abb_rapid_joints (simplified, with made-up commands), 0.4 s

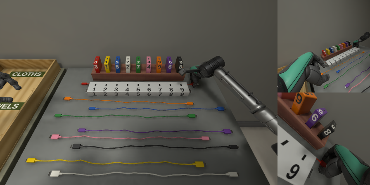R joints 42 36 -38 80 24 -64 23, 620 -288 15, 0 -18 -98, 100 1 0, 11, tips 14 28 125, 15 65 125, 6 43 75, -10 40 66, -21 39 59. L joints -43 54 59 121 114 -61 -11, 369 366 231, 11 -56 -82, -95 19 -26, 13, tips 15 -27 125, 15 -66 126, 6 -44 75, -10 -40 66, -21 -39 60. Torso joints 270. Base. Head 0 44. Camera 123 1 520, 65 0 -76, 0 -100 0
T_ROB_R: MoveAbsJ [42.4,35.8,-37.6,80.0,24.4,-63.7,23.3], v10, fine, tool0;
T_ROB_R: g_MoveTo 11.0;
T_ROB_R: Set_thumb [14.2,28.1,124.5];
T_ROB_R: Set_index [15.0,65.1,125.0];
T_ROB_R: Set_middle [6.2,43.2,74.5];
T_ROB_R: Set_ring [-9.8,40.0,66.5];
T_ROB_R: Set_little [-20.9,38.9,59.2];
T_ROB_L: MoveAbsJ [-43.0,54.3,59.1,120.6,113.8,-60.7,-11.3], v10, fine, tool0;
T_ROB_L: g_MoveTo 13.0;
T_ROB_L: Set_thumb [15.1,-26.7,124.7];
T_ROB_L: Set_index [15.0,-66.0,125.5];
T_ROB_L: Set_middle [6.2,-43.5,74.6];
T_ROB_L: Set_ring [-9.7,-39.9,65.7];
T_ROB_L: Set_little [-20.9,-38.7,59.9];
Set_torso [269.9];
Set_base [0.0,0.0,0.0];
Set_head [0.1,44.0];

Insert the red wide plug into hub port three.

T_ROB_R: MoveAbsJ [42.2,35.7,-37.7,79.6,24.3,-63.4,23.2], v10, fine, tool0;
T_ROB_R: g_MoveTo 0.9;
T_ROB_R: Set_thumb [14.7,35.5,124.6];
T_ROB_R: Set_index [16.0,57.1,125.8];
T_ROB_R: Set_middle [6.0,43.3,74.5];
T_ROB_R: Set_ring [-10.2,40.3,65.9];
T_ROB_R: Set_little [-20.6,38.8,59.0];
T_ROB_L: MoveAbsJ [-42.9,54.4,59.1,120.6,113.7,-60.6,-11.2], v10, fine, tool0;
T_ROB_L: g_MoveTo 12.6;
T_ROB_L: Set_thumb [15.2,-26.8,124.7];
T_ROB_L: Set_index [14.7,-66.1,125.5];
T_ROB_L: Set_middle [6.1,-43.6,74.9];
T_ROB_L: Set_ring [-9.7,-39.9,65.6];
T_ROB_L: Set_little [-21.5,-38.6,59.9];
Set_base [0.0,-0.1,0.0];
